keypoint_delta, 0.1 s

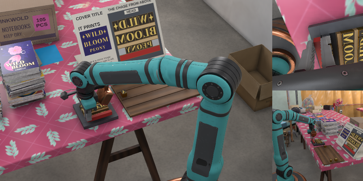R -207 1323 1328, 0 100 0, -42 0 91, 13. Camera 1378, 0 66 75, 100 1 0

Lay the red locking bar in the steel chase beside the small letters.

R498509505499499504502499495
